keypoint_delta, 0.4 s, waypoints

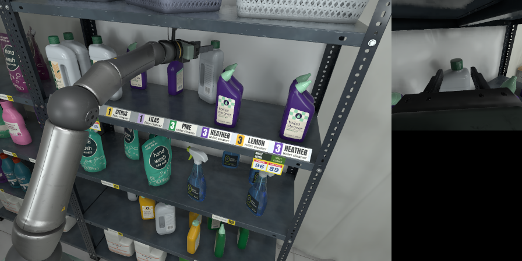R 38 226 945, 77 2 64, 64 0 -77, 62. Base. Camera 1240, 2 54 84, 100 -3 0

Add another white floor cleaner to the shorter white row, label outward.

R552499545502501500500501499 B500500500
